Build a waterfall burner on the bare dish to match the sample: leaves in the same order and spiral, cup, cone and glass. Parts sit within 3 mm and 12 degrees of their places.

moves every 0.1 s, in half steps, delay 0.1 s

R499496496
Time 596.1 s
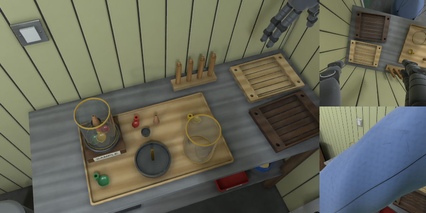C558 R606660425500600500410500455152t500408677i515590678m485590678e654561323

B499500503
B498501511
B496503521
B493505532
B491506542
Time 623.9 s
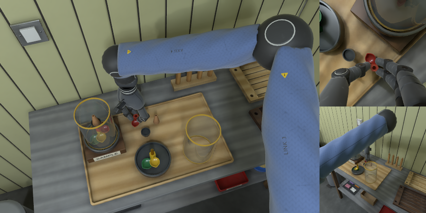C558 R473733386505600496420506560012t500483677i515516678m485519679e565603353

R517426457500454500500e521450479
R523434445500436500500e522446476
R527440437500426500500t500507497i500496499m500491497e525444473
R530448434499424498500t500508497i500495499m500490497e527446472
R532454430499422498500e528450471
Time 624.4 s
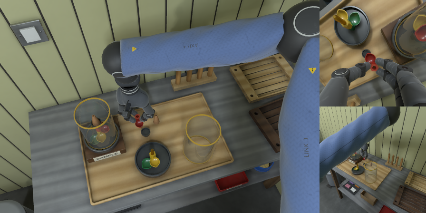C558 R478717374505600500401505515012t500483677i515516678m485519679e574588346

R532456427499420498500i500495498
R531456426497422500500
R530456424497424500500m500490496
R531462426499430498500
R531472428499442498500
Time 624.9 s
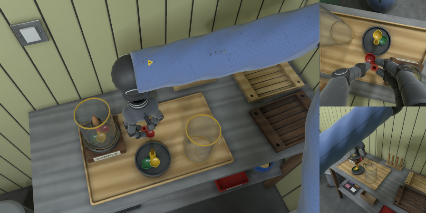C558 R486706355504600504415505447011t500483677i515515678m485519679e584575337

R527490439499462498500e521484484
R519506453497482500500e512498496
R509516473497494500500t500507497i500498499m500491497
R503516490t500506498m500492497
R502510499
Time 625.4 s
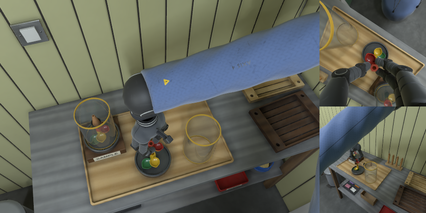C558 R491707343503600504430506428011t500483677i515515678m485518679e587574335

hold
hold
hold
hold
hold
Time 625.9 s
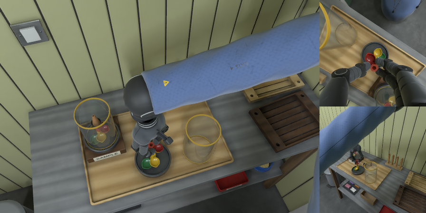C558 R491708344504600504430505429012t500483677i515515678m485518678e587574335

R503504498
R505510496501500504500m500491497
R505514496
R503516498
R500520497t500507497
R500522497
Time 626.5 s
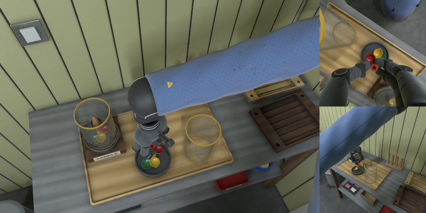C558 R491712344502600504430504429012t500483677i515515678m485518678e588577337

R502528496
R503534498
R502530499m500490496
R500520497
R500508497
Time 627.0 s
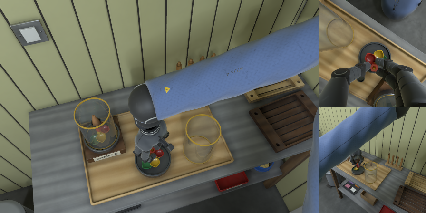C558 R491720343502600504430504429012t500483677i515515678m485518678e587582341

Rt500508497
Ri500497499
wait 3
Rt500504499i500499500m500495499
R500496497t500501500i500499500m500499500
R500494497t500498500i500502500m500502500
R502492499t500497500i500503500m500503500
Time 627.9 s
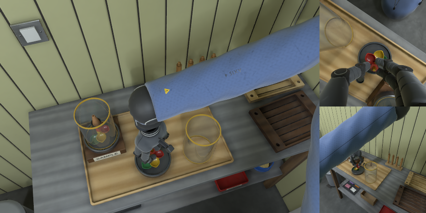C558 R491720343502600504430504429013t500482677i515515678m485519679e586582341

R502486499t500496500i500505500m500504500
R502478499t500501500i500500499m500499500
R500458500500502500500t500493500i500507500m500507500
R497444510500508500500t500487499i500513500m500512499
R490452533498520501500m500511500
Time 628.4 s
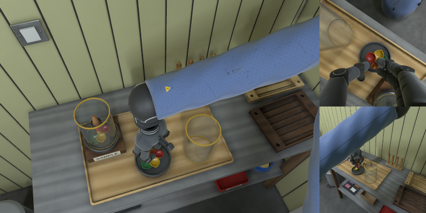C558 R491714344502600504429504429023t500477677i515521677m485524679e588578338

R483478556498532501500t500501500i500500501m500498500e489506506
R477510578497544502500t500506500i500495500m500493500e477530523
R473532586497550502500t500498500i500503500m500502500e471548535
R476546581497548502500e474558538
R480548566500542503500
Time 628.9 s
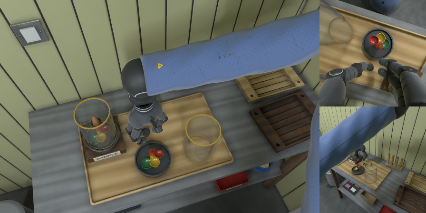C558 R485715362501600500409501458035t500471677i515527678m485528678e583586343

R487546543501526502500
R493542520501512502500
R498530507
R500516500
R502504499
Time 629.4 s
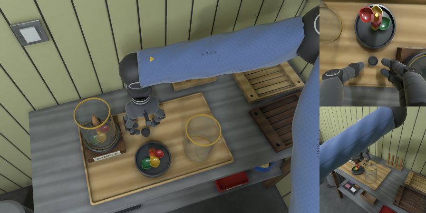C558 R483726370500600499404500473044t500466677i515532678m485533678e580594348

hold
hold
R502506496501500502500
R503518498
R503534498503500500500
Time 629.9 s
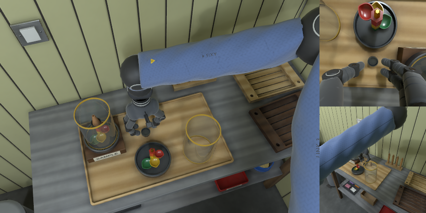C558 R483729370500600500404500473044t500466677i515532678m485533678e581595348

R502542499t500503500i500497500m500497500
R500536497t500503499i500498499m500497499
R502524499t500502500i500497500m500497500
R502508499t500502500m500497500
Rt500500501m500499500
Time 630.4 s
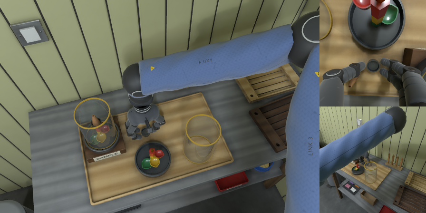C558 R483737371500600501404500473039t500469676i515530678m485530678e579600351

R500496497t500503500i500499500m500498500
Ri500497500m500496500
Rt500505500i500496500m500495500
Rt500505500i500496500m500495500
Rt500505500i500496500m500495500
Rt500499500i500499500m500499500
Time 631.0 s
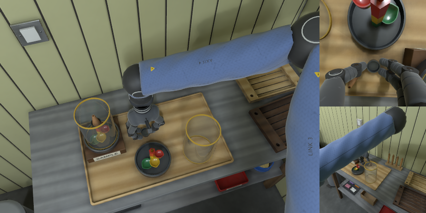C558 R483737371500600501404500473030t500473677i515526678m485525679e579600351

Rt500503499i500498500m500497499
Rt500506498i500496499m500495498
Rt500509497i500495498m500494498
Ri500495498
Rt500508497i500494498m500494498
Rt500508498
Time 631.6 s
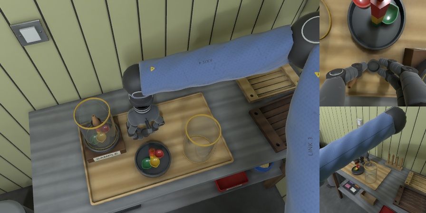C558 R483737371500600501404500473028t500475676i515525678m485524678e579600351

hold
hold
R500486497
R502470496
R502448493500506500500e504474489
